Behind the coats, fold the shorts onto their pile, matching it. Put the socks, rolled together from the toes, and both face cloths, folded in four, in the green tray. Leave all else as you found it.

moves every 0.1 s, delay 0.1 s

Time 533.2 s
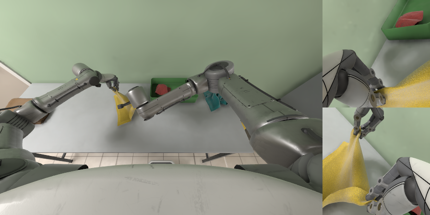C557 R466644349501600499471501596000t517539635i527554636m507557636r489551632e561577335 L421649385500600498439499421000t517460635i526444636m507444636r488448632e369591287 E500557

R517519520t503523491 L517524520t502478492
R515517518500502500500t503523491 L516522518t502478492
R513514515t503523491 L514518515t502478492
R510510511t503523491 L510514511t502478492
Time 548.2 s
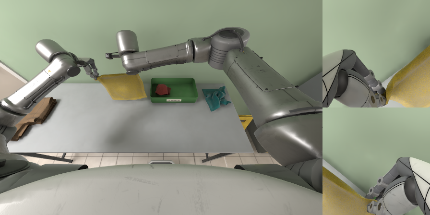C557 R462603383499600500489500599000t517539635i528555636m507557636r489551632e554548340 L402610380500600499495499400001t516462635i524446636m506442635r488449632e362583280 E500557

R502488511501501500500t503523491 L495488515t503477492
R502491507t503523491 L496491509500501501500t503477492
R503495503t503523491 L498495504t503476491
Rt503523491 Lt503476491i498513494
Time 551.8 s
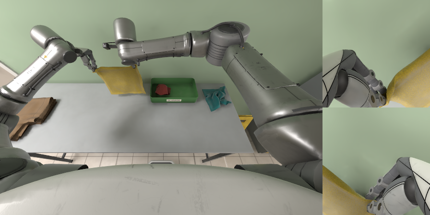C557 R461598387499600501491499600000t517539635i528555636m507557636r489551632e552546340 L401605387501600500493500400001t517461635i527446636m507441637r488449632e363581284 E500557

Rt503523491 Lt503476491
Rt503523491 Lt503476491
Rt503523491 Lt503476491
Rt503523491 Lt503476491
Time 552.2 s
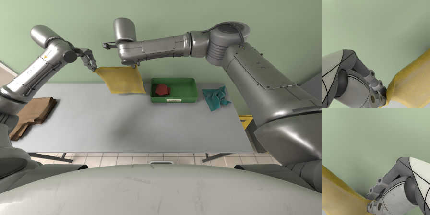C557 R461598387499600501491499600000t517539635i528555636m507557636r489551632e552546340 L401605387501600500493500400001t517461635i527446636m507441637r488449632e363581284 E500557

Rt503523491 Lt503476491
Rt503523491 Lt503476491
Rt503523491 Lt503476491
Rt503523491 Lt503476491
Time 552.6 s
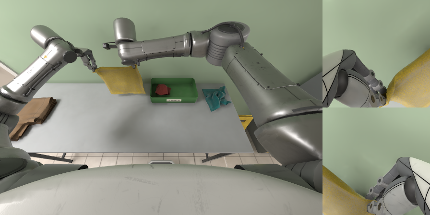C557 R461598387499600501491499600000t517539635i528555636m507557636r489551632e552546340 L401605387501600500493500400001t517461635i527446636m507441637r488449632e363581284 E500557

Rt503523491 Lt503476491
Rt503523491 Lt503476491
Rt503523491 Lt503476491
Rt503523491 Lt503476491
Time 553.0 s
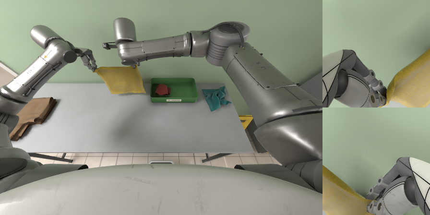C557 R461598387499600501491499600000t517539635i528555636m507557636r489551632e552546340 L401605387501600500493500400001t517461635i527446636m507441637r488449632e363581284 E500557

Rt503523491 Lt503476491
R502500500t503523491 Lt503476491
R501500500500500499500t503523491 L500501498t503476491
R500500500t503523491 L501501498501500502500t503476491
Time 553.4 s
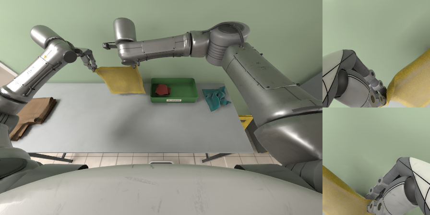C557 R461599387499600501491499600000t517539635i528555636m507557636r489551632e551546340 L401605387501600500493500400001t517461635i526446636m507441637r488449632e363581284 E500557

R500499499t503523491 L502501498t503476491
R500499499t503523491 L502500498t503476491
R500500499t503523491 Lt503476491
R501500499t503523491 Lt503476491
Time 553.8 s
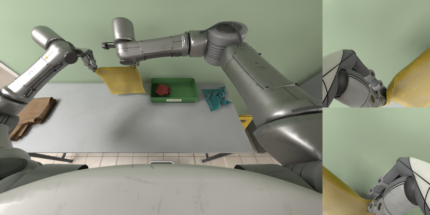C557 R460598387500600500491500600000t517539635i528554636m507557636r489551632e550546340 L401605386499600500492500400001t517461635i526447636m507441637r488449632e363581284 E500557

Rt503523491 Lt503476491
Rt503523491 Lt503476491
Rt503523491 Lt503476491
Rt503523491 Lt503476491
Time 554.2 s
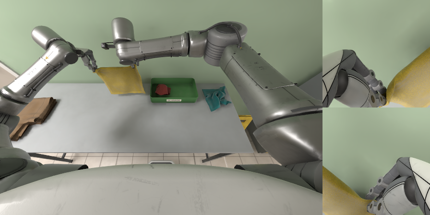C557 R460599387500600500491500600000t517539635i528554636m507557636r489551632e550546340 L401605386499600500493500400001t517461635i526447636m507441637r488449632e363581284 E500557

Rt503523491 Lt503476491
Rt503523491 Lt503476491
Rt503523491 Lt503476491
R503499499t503523491 L502499499t503476491 B500501500
